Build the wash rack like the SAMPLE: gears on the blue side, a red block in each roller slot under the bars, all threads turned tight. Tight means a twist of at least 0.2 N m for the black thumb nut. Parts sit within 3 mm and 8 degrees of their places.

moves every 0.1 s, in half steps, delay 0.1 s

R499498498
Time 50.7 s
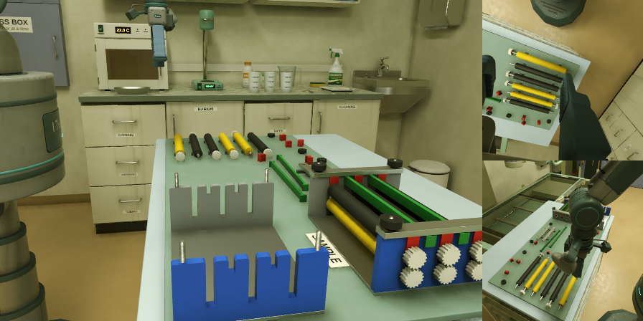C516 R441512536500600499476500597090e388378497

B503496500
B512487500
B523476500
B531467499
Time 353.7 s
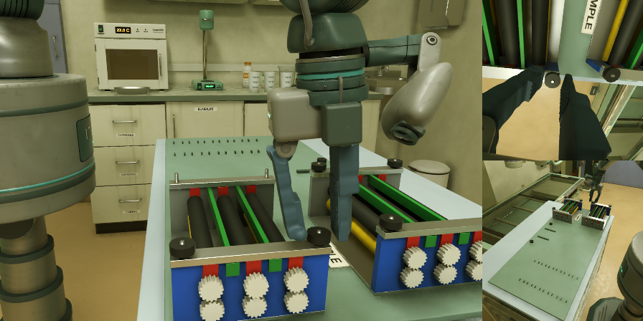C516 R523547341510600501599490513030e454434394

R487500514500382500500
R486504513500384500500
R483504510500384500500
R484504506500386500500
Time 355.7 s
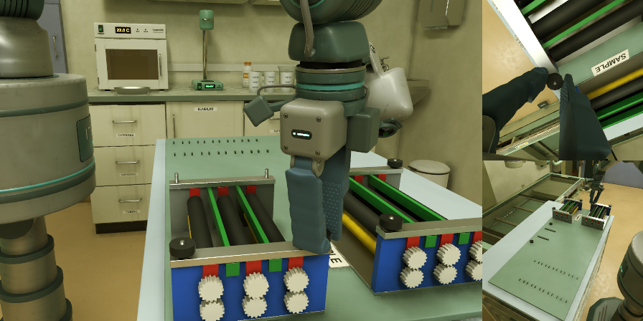C516 R522549343507599508565490576025e454438392

R504496493500602500500
R502496492501602498500
R499496491501602498500
R497496492500602498500
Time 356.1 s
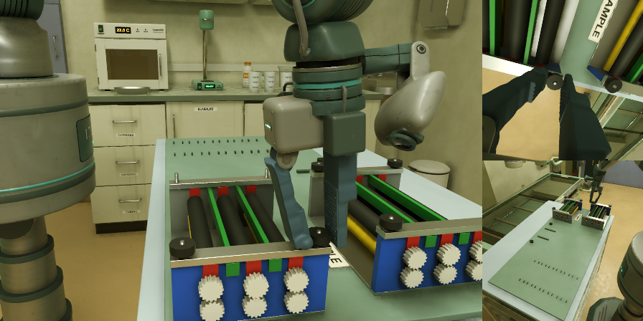C516 R523549340510599501599490511025e453435393

R496496492500602500500
R494496493500602500500
R493496494499600498500
R492496496500588500500
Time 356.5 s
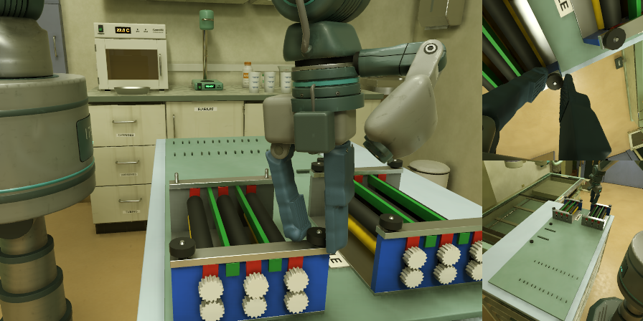C516 R522549338508599494579490440025e454434394

R494496497500570500510
R496496499500540500505
R499496502499516497500
hold
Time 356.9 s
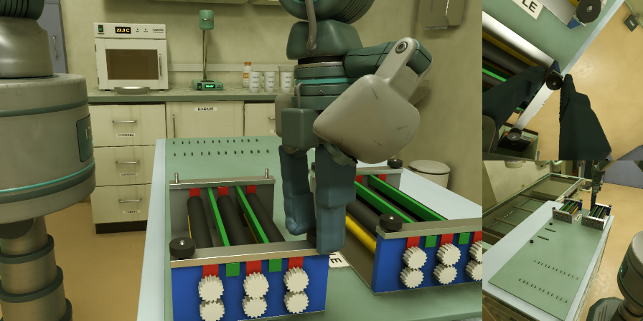C516 R521549337505599491548489413030e454434395

R496496503500500500500
hold
hold
hold
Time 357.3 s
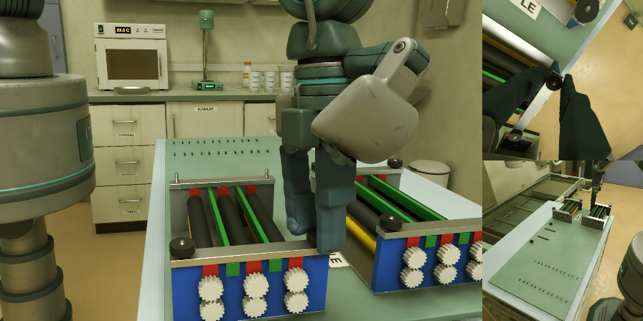C516 R521549337505599491547490413030e454434395

hold
R501494503500470500500
R505490504500438500500
R508488507498416499500
